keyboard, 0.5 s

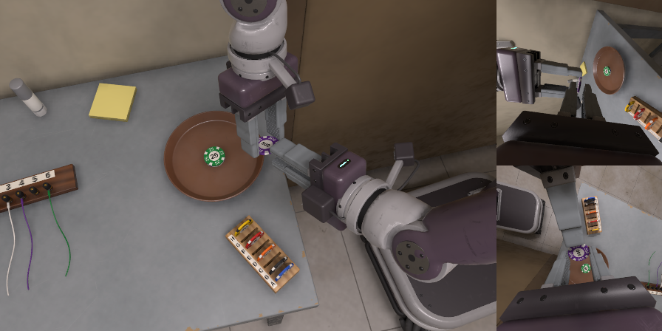R -2 549 291, 3 95 -31, -74 -19 -65, 38. L 27 545 261, -66 36 66, 12 92 -38, 14. Camera 727, -4 91 41, 100 4 0

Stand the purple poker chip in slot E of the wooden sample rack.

R> x3 L> a8 f5 w9 l1
